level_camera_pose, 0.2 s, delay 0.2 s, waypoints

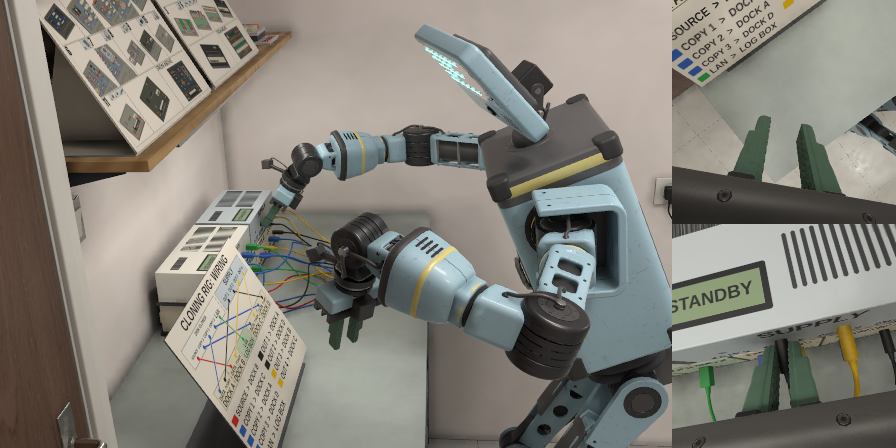R -222 775 1969, -57 82 8, 15 0 99, 10. L -19 677 1170, -16 96 24, 82 -1 57, 26. Base. Camera 900, -2 37 93, 100 5 0
R444694742443582508515500599010 L495669542484596524582499557026 B500500500

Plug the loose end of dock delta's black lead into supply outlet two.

R444693742445583508514500599001 L496669542484596524582500557026 B500500499
